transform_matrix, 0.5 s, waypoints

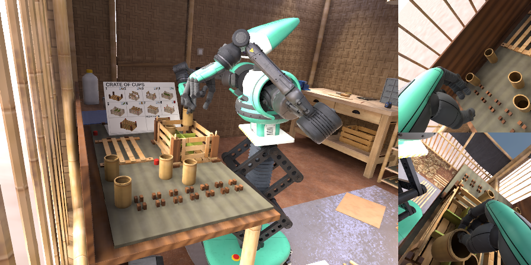R 360 -51 199, -1 1 -100, -30 96 1, 0, tips 16 44 123, 22 57 122, 3 55 126, -10 40 66, -21 39 60. L 386 406 336, 0 0 -100, -100 1 0, 24, tips 15 -27 125, 23 -67 125, 6 -66 125, -10 -40 66, -21 -39 59. Base. Camera 507 1180 512, -15 -93 -32, -99 14 8
right matrix: -0.955 -0.295 -0.008 0.360 -0.295 0.955 0.013 -0.051 0.003 0.014 -1.000 0.199; gripper: 0.000; thumb: 0.016 0.044 0.123; index: 0.022 0.057 0.122; middle: 0.003 0.055 0.126; ring: -0.010 0.040 0.066; little: -0.021 0.039 0.060
left matrix: -0.013 -1.000 -0.002 0.386 -1.000 0.013 0.002 0.406 -0.002 0.002 -1.000 0.336; gripper: 0.024; thumb: 0.015 -0.027 0.125; index: 0.023 -0.067 0.125; middle: 0.006 -0.066 0.125; ring: -0.010 -0.040 0.066; little: -0.021 -0.039 0.059
base: 0.000 0.000 0.000

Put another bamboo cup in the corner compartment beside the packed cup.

right matrix: -0.955 -0.297 -0.007 0.358 -0.297 0.955 0.017 -0.048 0.002 0.018 -1.000 0.177; thumb: 0.017 0.061 0.115; index: 0.021 0.049 0.119; middle: 0.003 0.050 0.124
left matrix: -0.013 -1.000 -0.003 0.386 -1.000 0.013 0.002 0.405 -0.002 0.003 -1.000 0.335; index: 0.023 -0.066 0.125
